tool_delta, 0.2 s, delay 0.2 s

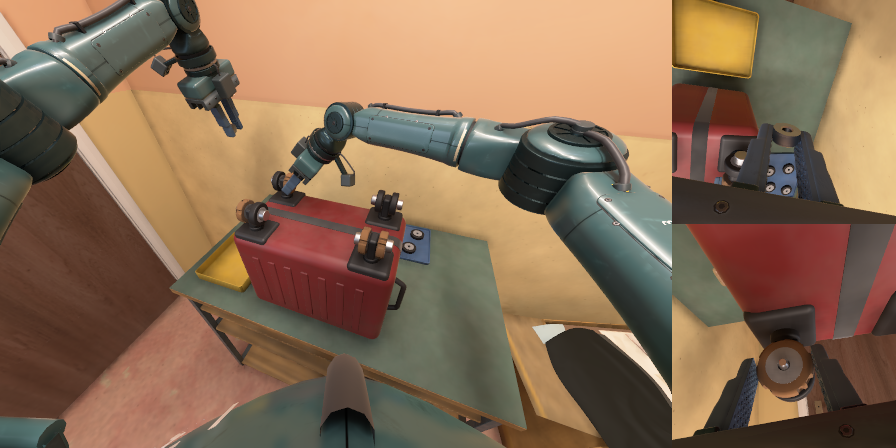R -104 281 485, -58 76 28, -35 8 -93, 49. L -244 171 552, 9 96 27, 33 -28 90, 21. Base. Head 2 41. Camera 590, 0 65 76, 100 0 0

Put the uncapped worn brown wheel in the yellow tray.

R506501495500500500490 L500500500500500500479
